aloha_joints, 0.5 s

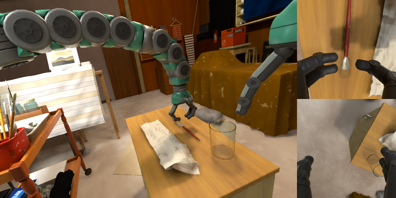R joints -18 14 14 17 -22 23 -96, 680 -195 261, 0 0 -100, -24 97 0, 126, tips 0 -75 146, 12 74 147, -12 74 147. L joints 10 27 -8 7 2 24 -9, 812 207 54, 0 0 -100, -97 23 0, 30, tips 0 24 130, 12 -23 131, -12 -23 131. Camera 417 -241 374, 43 85 -30, 85 -50 -18
[0.180, 0.475, -0.134, 0.116, 0.038, 0.415, -0.158, 0.24, 0.000, 0.024, 0.130, 0.012, -0.023, 0.131, -0.012, -0.023, 0.131, -0.315, 0.240, 0.245, 0.302, -0.392, 0.394, -1.683, 1.00, 0.000, -0.075, 0.146, 0.012, 0.074, 0.147, -0.012, 0.074, 0.147]

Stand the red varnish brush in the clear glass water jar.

[0.183, 0.506, -0.130, 0.104, 0.012, 0.402, -0.167, 0.23, 0.000, 0.024, 0.129, 0.012, -0.022, 0.131, -0.012, -0.022, 0.131, -0.315, 0.240, 0.245, 0.302, -0.392, 0.394, -1.683, 1.00, 0.000, -0.075, 0.146, 0.012, 0.074, 0.147, -0.012, 0.074, 0.147]
